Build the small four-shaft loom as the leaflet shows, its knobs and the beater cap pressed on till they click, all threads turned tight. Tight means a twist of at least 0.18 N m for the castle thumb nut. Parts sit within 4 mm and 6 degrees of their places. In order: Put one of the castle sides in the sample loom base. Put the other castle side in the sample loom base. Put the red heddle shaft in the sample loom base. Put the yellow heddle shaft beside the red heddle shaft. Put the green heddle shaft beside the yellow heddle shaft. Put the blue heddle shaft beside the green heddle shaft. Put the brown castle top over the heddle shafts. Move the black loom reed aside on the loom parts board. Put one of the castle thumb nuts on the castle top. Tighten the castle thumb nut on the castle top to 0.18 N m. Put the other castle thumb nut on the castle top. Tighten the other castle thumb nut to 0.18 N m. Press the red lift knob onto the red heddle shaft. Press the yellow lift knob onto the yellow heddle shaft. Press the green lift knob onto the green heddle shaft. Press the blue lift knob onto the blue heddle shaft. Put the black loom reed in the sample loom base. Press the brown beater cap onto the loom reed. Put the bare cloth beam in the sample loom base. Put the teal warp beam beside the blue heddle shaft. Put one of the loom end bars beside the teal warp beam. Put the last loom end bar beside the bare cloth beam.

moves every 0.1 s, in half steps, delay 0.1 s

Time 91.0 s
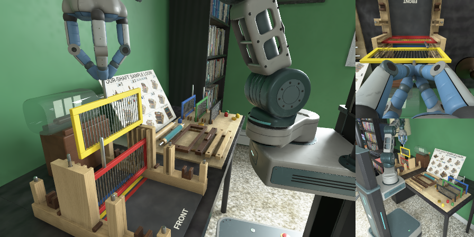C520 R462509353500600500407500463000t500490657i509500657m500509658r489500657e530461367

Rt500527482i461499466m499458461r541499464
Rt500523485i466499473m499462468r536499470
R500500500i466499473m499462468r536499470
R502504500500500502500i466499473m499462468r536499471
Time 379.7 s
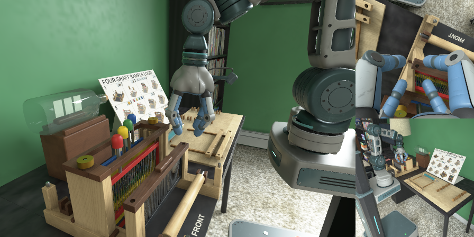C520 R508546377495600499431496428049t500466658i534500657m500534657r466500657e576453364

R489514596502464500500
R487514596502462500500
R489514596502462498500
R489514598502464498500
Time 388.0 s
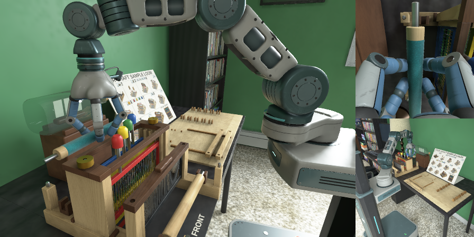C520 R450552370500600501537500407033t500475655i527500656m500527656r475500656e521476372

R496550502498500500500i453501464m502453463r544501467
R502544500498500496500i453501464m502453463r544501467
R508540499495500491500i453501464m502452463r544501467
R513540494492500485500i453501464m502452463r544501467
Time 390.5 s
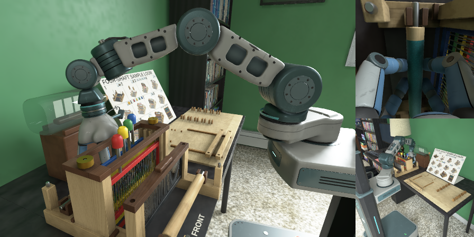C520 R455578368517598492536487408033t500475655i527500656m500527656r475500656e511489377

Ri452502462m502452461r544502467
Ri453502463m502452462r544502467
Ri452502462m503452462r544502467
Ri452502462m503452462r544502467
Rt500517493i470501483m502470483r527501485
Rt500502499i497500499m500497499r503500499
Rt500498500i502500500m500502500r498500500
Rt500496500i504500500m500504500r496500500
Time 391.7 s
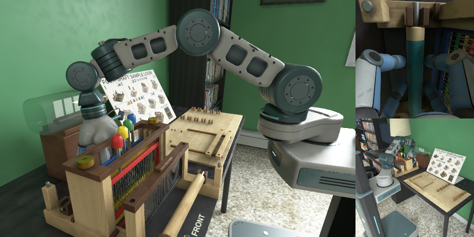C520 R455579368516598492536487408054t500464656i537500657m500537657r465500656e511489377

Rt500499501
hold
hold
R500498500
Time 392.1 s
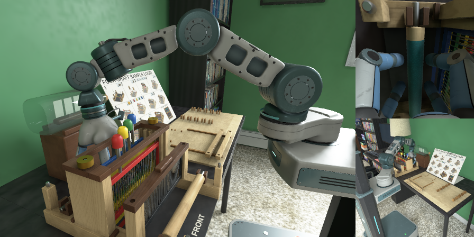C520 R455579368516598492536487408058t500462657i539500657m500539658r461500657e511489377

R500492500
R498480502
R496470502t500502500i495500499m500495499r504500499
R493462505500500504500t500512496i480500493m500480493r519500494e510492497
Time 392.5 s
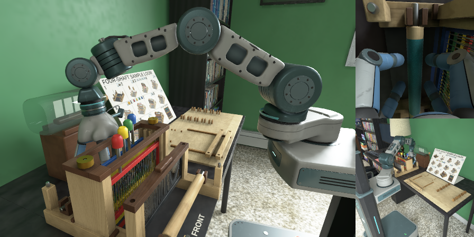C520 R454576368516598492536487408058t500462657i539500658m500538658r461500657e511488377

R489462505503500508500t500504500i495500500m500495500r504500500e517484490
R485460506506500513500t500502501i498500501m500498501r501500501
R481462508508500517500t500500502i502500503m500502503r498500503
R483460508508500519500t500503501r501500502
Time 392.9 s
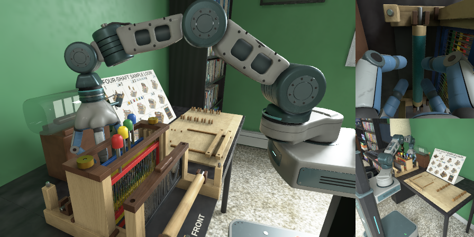C520 R451568370509599495537492408044t500467657i530500656m500530657r469500656e514484376

R490458503508500517500t500502500i500500501m500500501r501500500
R496456502t500509497i486500495m500486495r514500495
R500448502t500502500i499500500m500499500r502500500
R504436498t500508497i487500495m500487495r513500495
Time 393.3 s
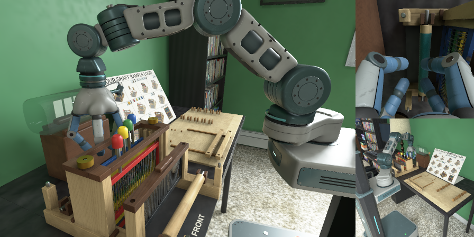C520 R449558371500600499538499407031t500474656i524500656m500524656r475500655e520478373

R511420495t500497501i506500502m500506502r495500502
R515406494t500497501r495500502
R520406502500502500500
R529420511
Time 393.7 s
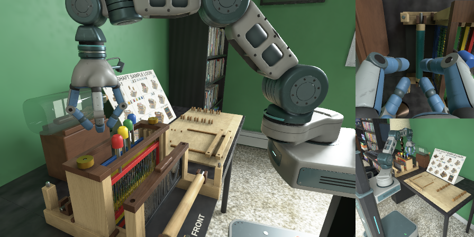C520 R451541370499600499537499407035t500472657i526500657m500526657r474500657e523473373

R539442520500510498500
R546466529500524498500e542474501
R553486536500532498500
R561502541500534500500
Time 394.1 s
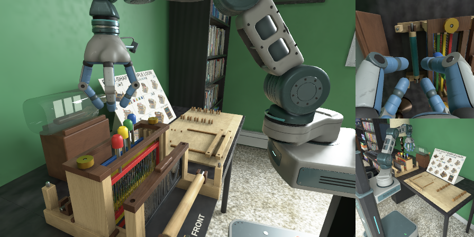C520 R460530375499600499526499403038t500472657i528500657m500528657r472500657e531466374

R566510551502536500500
R569516552502536498500
R557514542500530498500
R529508523500516498500
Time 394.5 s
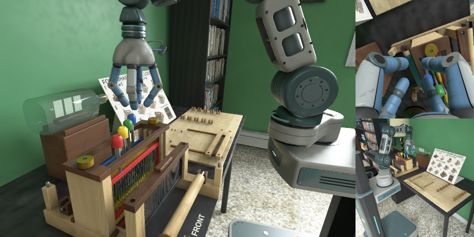C520 R474532385499600499501499400038t500472657i529500657m500528657r472500657e544460374

hold
hold
hold
R529506523500514500500
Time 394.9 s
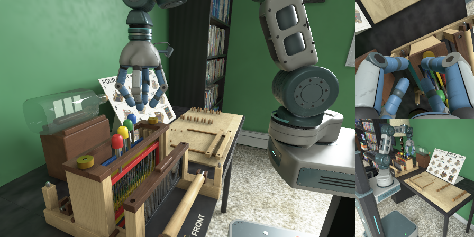C520 R476533386500600499496499400038t500472657i529500657m500528657r472500657e547458375

R557514544500530500500
R571516554500536500500
R571516552502536500500
R569516552502536500500
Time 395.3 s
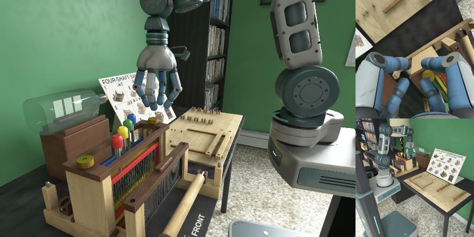C520 R487536395499600499476499403038t500472657i529500657m500528657r472500657e554456375

R571516552500536498500
R569518554500536498500
R567518553500536498500
R568516550502536498500
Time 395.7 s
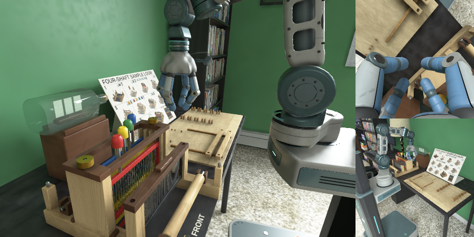C520 R502540406499600499451499413038t500472657i529500657m500528657r472500657e563453375

R569516552502536500500
R569516552500536500500
R569518552500536498500
R564522549500536498500
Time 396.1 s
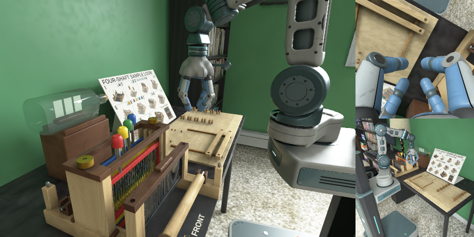C520 R517543417499600499430499429038t500472657i529500657m500528657r472500657e569452374

R560526545500536498500t500499500i501500500m500501500r499500500
R553532542502536498500
R549538537502534498500
R540542532500530500500
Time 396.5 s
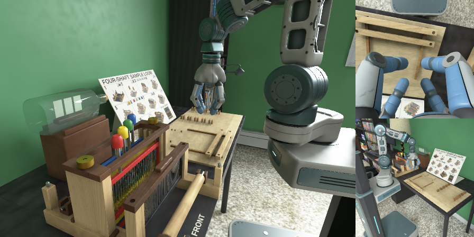C520 R529549426500600500413500450039t500471657i529500657m500529657r471500657e570452375

R535544526500524500500
R529548521
R524550517502504498500
R518552514
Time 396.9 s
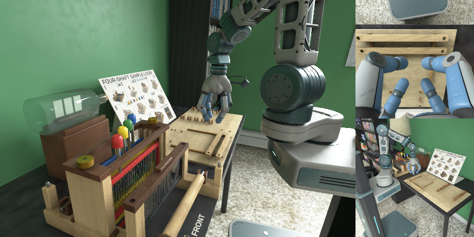C520 R536559431500600500407500463040t500471657i529500657m500529657r471500657e568452380

R516554512e486510532
R511558509e484516536
R507560505
R502554502
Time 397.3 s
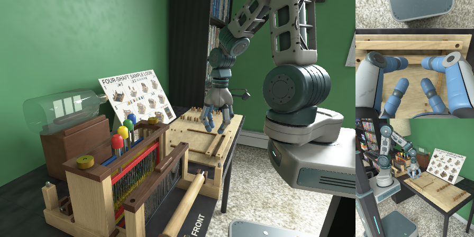C520 R539571434500600500407500463040t500471657i529500657m500529657r471500657e564455388

R500542502
R502522500
hold
hold
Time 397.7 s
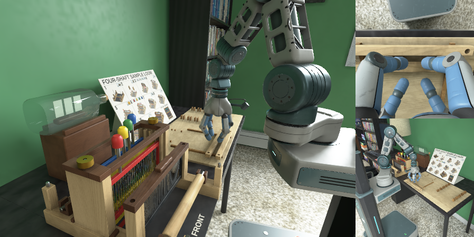C520 R540579434500600500407500463040t500471657i529500657m500529657r471500657e561457395

hold
R498502500
R496506500
R496510500
R496510500
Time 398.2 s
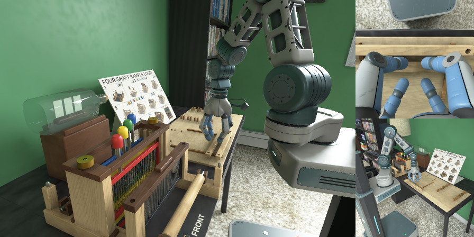C520 R539579434500600500407500463040t500471657i529500657m500529657r471500657e560457395

R498510500
R498510500
R500512500
hold
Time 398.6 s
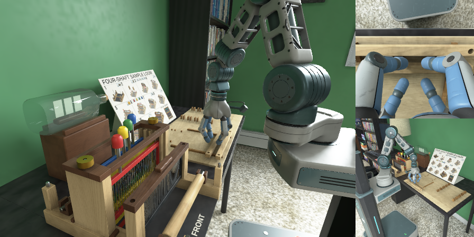C520 R539582434500600500407500463040t500471657i529500657m500529657r471500657e559458397

R500502500
R496500500
R490500503
hold
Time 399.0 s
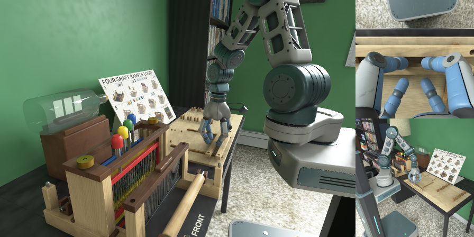C520 R539583434500600500407500463040t500471657i529500657m500529657r471500657e559458398

hold
R502500500
R506500497
hold
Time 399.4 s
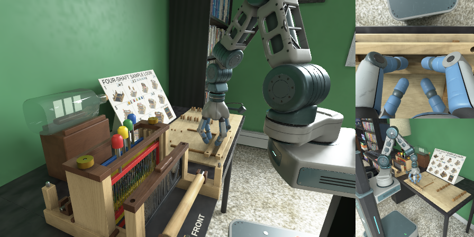C520 R538583434500600500407500463040t500471657i529500657m500529657r471500657e558459398

R502502500
R500506500
R500510500
R500512500
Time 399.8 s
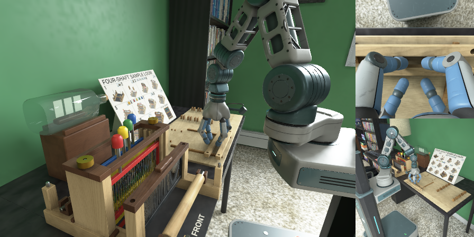C520 R538583434500600500407500463040t500471657i529500657m500529657r471500657e558459398

R500512500
R500508500
hold
hold
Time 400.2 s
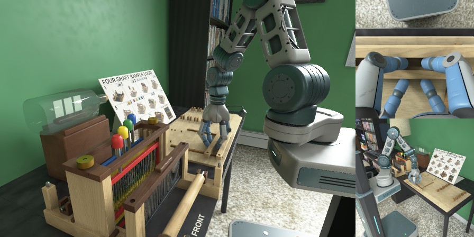C520 R538586434500600500407500463040t500471657i529500657m500529657r471500657e557460400

Rt500507500i492500500m500495500r505500500
Rt500509500i491500500
Rt500504500i496500500r505500500
Rt500499500i496500500m500500501r505500500
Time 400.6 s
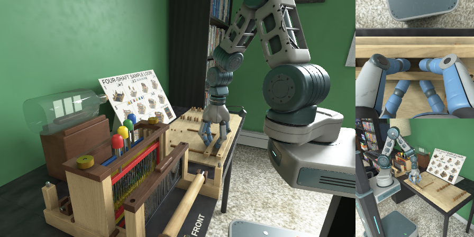C520 R538586434500600500407500463030t500477657i523500657m500526658r474500658e557460400

Rt500509496i486500494m500485494r515500494
Rt500523488i467500480m500466480r533500480
Rt500533478i454500463m500453463r545500463
Rt500532478i454500461m500453462r546500462
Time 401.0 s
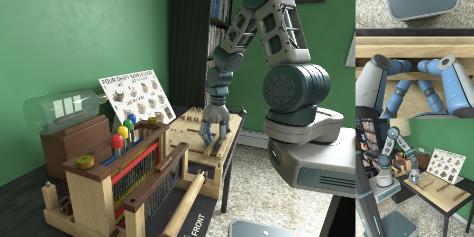C520 R538586434500600500407500463025t500479656i520500657m500523657r478500657e557460400

Ri455500462m500454463
Rt500530480
Ri456500463
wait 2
R500482500
R500462500
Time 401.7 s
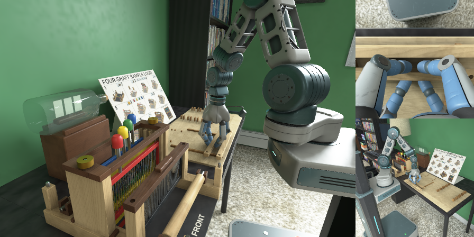C520 R538586434500600500407500463023t500480655i520500656m500522656r478500656e557460400

R500432500
R496410498
R489400493
R484404488
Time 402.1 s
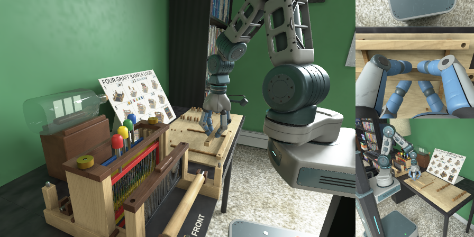C520 R538572434500600501407500463023t500480655i520500656m500522656r479500656e563455390

R478410484
R473416479498500500500
R465424474
R458434471
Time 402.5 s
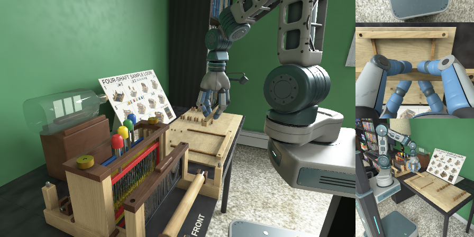C520 R534553431500600501407500463023t500480655i520500656m500522656r479500656e569452378

R452442465
R447448462
R443456456
R436464453
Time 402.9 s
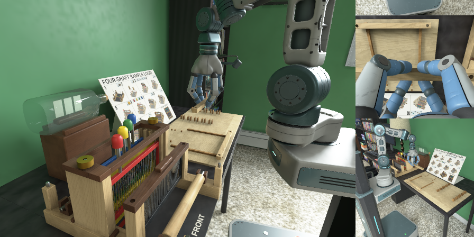C520 R524540424500600500407500463023t500480655i520500656m500522656r479500656e571452374

R427472448
R423478445
R416486439
R412492434
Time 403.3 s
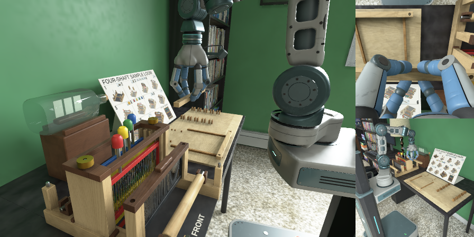C520 R509534413501600500407501463023t500480655i520500656m500522656r479500656e568452374

R407498432
R407498432
R407500432
R407500432t500529481m500454462r545500462e433530494
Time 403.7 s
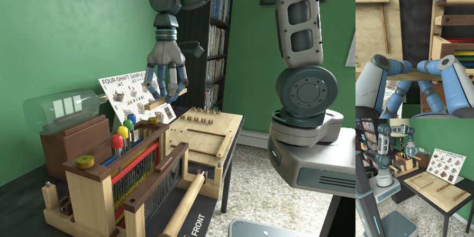C520 R490532399501600500407501463023t500480655i520500656m500522656r479500656e556455375

R406500433
R406500433
R408500434
R410504438
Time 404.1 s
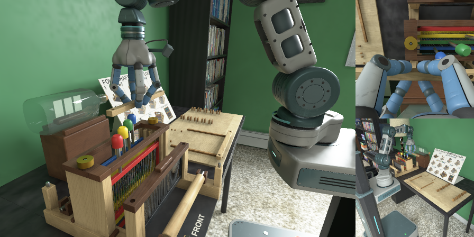C520 R470532384501600500407501463023t500480655i520500656m500522656r479500656e541462374

R417514441
R425526448
R439534459
R450540470
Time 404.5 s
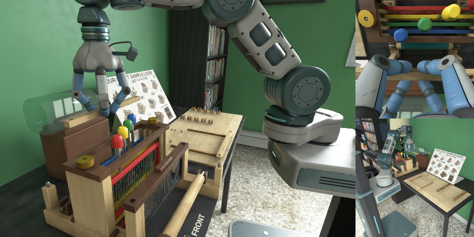C520 R452535371501600500407501463023t500480655i520500656m500522656r479500656e524473372

R461542478
R470544483
R479548488
R485552490
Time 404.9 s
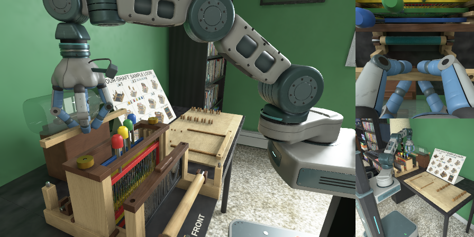C520 R444544365501600500407501463023t500480655i520500656m500522656r479500656e515482371

R487558493
R491562495
R496554496e495518493
R498540498e499514492
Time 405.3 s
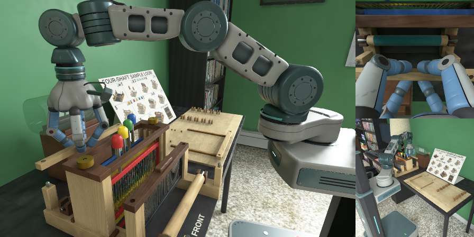C520 R441556363501600500407501463023t500480655i520500656m500522656r479500656e512487370

R500522500
R500508502
hold
hold
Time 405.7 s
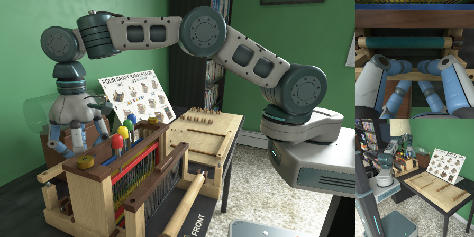C520 R441562363500600500407500463023t500480655i520500656m500522656r479500656e512489369

hold
R500502500500500502500
R500506498502498504500
R502510498504498504500
R502510498t500528482m500454461
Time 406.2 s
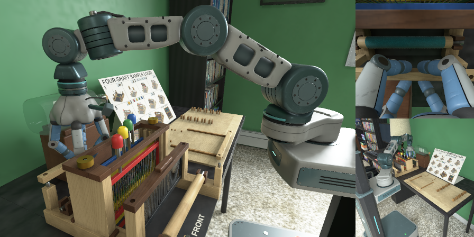C520 R441563363499600501407499462023t500480655i520500656m500522656r479500656e513488369

R500510500500500502500
R500510502
R500512500
R500512500
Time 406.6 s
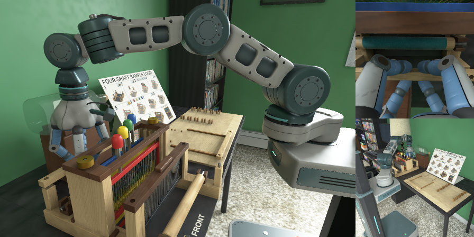C520 R441565363498600502408498462023t500480655i520500656m500522656r479500656e513488367

R500508500
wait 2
Rt500519490i468499479m500467478r533499478
Rt500505498i492500496m500491496r509500496
Rt500498500i502500500m500501500r498500500
Rt500497500i503500500m500503500r497500500
Rt500494500i508500500m500506500r493500500
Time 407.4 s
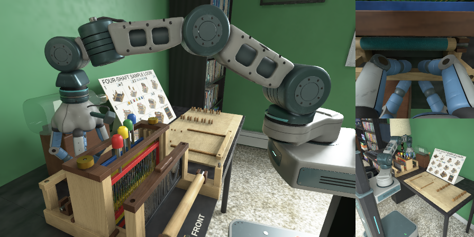C520 R441566363497600502408498462026t500478656i521500656m500524657r477500657e513489367

Rt500490501i511500500m500509500r491500500
Rt500489501i511500500m500509500r491500500
Rt500494502i506500501m500505501r495500501
Rt500499501i501500501m500501501r499500501
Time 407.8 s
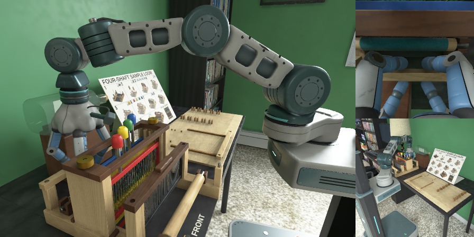C520 R441567363498600502408498462045t500468657i532500656m500532657r468500657e513489367

hold
Rm500499500r501500500
hold
R500494500
R500478500
R500458502
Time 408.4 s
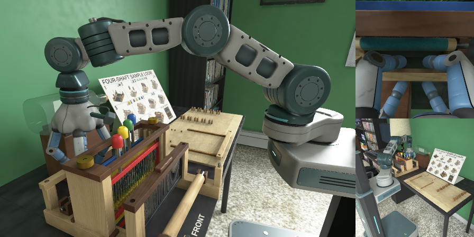C520 R441566363498600502408498462047t500467658i533500657m500533658r467500658e513489367

R502432504
R509414505
R515408506
R520416514
